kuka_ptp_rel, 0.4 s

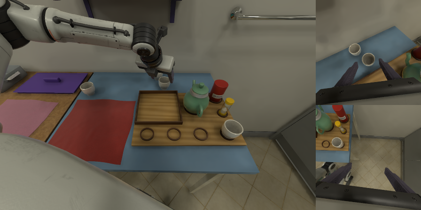R joints 126 77 -96 118 105 -99 26, 395 -338 959, 24 7 -97, 30 -95 0, 128. L joints 112 45 -112 110 68 -66 74, 580 204 862, 58 2 -81, 4 -100 0, 81. Torso joints 219. Base. Camera 142 32 1187, 62 27 -74, 41 -91 0

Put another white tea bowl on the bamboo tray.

R: PTP_REL {A1 0.03, A2 -0.02, A3 0.02, A4 0.05, A5 0.02, A6 -0.03, A7 0.07}
L: PTP_REL {A1 -2.78, A2 -5.35, A3 -0.79, A4 -19.12, A5 3.67, A6 2.26, A7 -5.20}
